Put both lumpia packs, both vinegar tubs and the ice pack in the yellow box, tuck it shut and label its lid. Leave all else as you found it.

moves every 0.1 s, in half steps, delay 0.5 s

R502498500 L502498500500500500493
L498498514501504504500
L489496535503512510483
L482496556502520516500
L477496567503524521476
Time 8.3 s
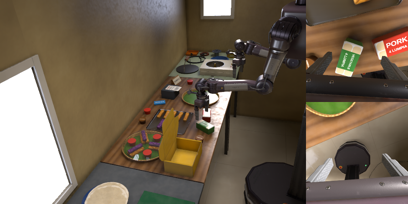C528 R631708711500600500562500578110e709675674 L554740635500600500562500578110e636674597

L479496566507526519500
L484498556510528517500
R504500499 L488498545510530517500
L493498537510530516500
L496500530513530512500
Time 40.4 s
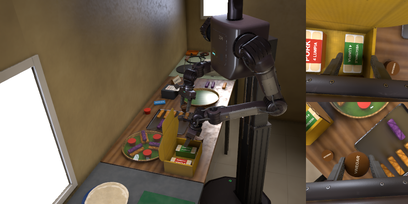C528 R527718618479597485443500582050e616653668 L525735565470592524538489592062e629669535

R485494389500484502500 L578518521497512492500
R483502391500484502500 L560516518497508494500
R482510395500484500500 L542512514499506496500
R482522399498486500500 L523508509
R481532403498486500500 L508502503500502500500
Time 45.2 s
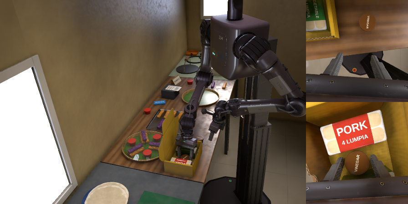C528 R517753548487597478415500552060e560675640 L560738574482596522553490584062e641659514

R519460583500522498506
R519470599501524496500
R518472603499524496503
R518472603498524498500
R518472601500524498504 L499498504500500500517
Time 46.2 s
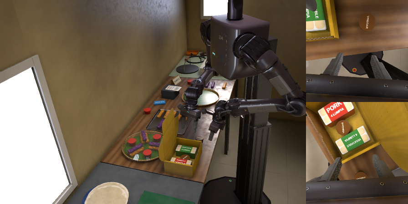C528 R527725581484597481432503573073e581669669 L560738574482596522553490584062e641659514

R468512601507516505500e564474473 L467550538495508503500
R457524593509512507500e541492465 L483554522
R448532586509510507500e510508473 L493542509
R441538579511508508500e483518490 L498524502
R435542576511506510500e469520504
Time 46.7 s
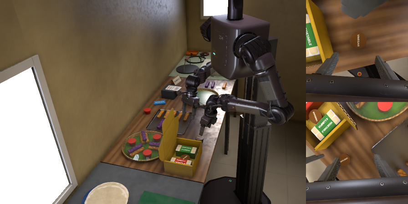C528 R528721606481597484448504585076e601659677 L549738588481597518564499577082e624669515

R437540578509506509500e469520504 L500500500
R442534583507506507500e472518496
R450526586505508505500
R457520591503510505500
R467514594502512502500
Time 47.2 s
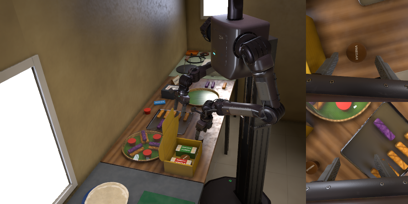C528 R514729631474596495457493590076e609658669 L545749593480597517565500576082e617672522

R474508599500512502500
R480502600496512499500
R484498601494514499500
R486496601494514499500
R488494603496514497500
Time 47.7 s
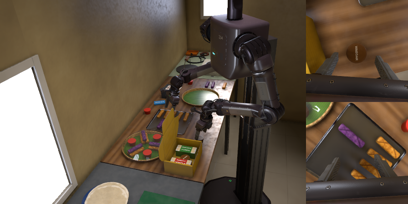C528 R498738658469595502466487593076e601664666 L545749593480597517565500576082e618672522

R488494603494514497500
R488494601494514499500
R490494602494514499500
R490494602494514497500
R486498601496514497500
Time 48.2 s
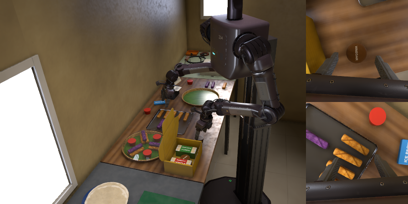C528 R493738687470595501478492597076e590668666 L545749593480597517565500576082e618672522

R483508595496512499500
R481532568496510499500
R480554540
R485556518
R491542505502502500500
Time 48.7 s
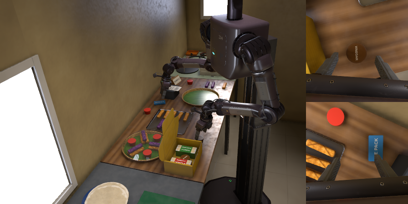C528 R489738715472596499491498600076e575666678 L545749593480597517565500576082e618672522

R496522497
hold
hold
hold
hold
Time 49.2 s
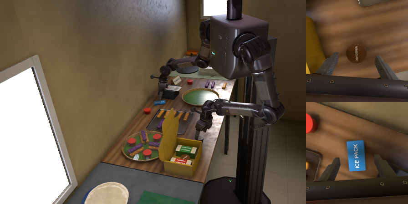C528 R484750726472596498496500600076e564663684 L545749593480597517565500576082e618672522

hold
R503498496
R503496492
R503496494
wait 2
R496516499 L500514502
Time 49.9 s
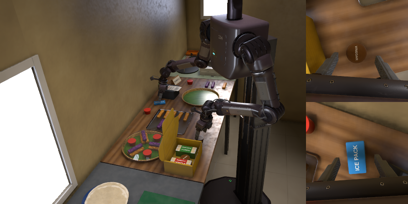C528 R484751726472596499496500600076e564663683 L545749593480597517565500576082e618672522

R490536499 L495528503
R490538499500498500500 L493532505
R492530499 L493532505500502500500
R496520497 L495528503
R500508498 L498522502
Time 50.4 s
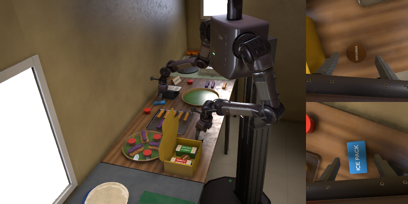C528 R484752726472596499496500600076e563663683 L545750593480597517565500576082e618672523

R502500498 L500514500
L500506500
hold
hold
R502498498500500500470 L502500498500500500466
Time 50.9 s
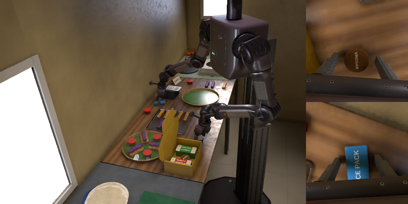C528 R481760726472596498495500600076e557662683 L543758594481597517566500575082e615673527

hold
hold
R502496498
hold
hold
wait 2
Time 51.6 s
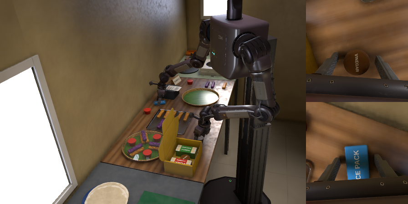C528 R481760725472596498495500600076e556662683 L543759595481597517566500575082e615674527

L502498498500500500495
R502498498500500500496
hold
hold
hold
